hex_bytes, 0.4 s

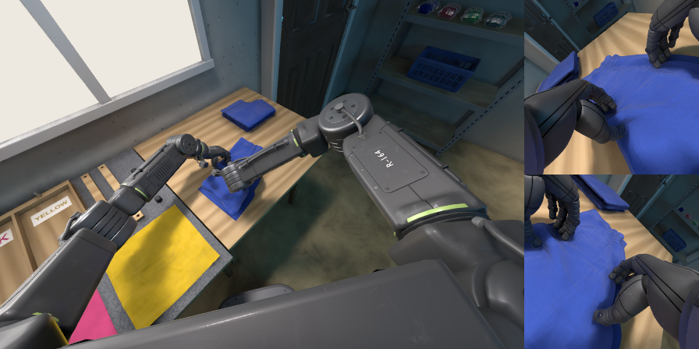R -52 588 395, -9 99 6, 44 -2 90, 55, tips 12 5 104, 18 73 105, 3 73 105, -10 73 102, -23 75 91. L -154 587 466, 12 99 -7, -64 2 -77, 32, tips 14 -21 104, 18 -63 105, 3 -68 105, -11 -68 102, -23 -68 91. Base. Head -11 54. Camera 603, 0 81 59, 100 0 0

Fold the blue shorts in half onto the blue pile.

7F980680D800800800AE88028FA7E58007848008007C07FF80079C800801797802800800800800800800B0F7F482680480081180080183980980086E8007FE8637FF800800800800800
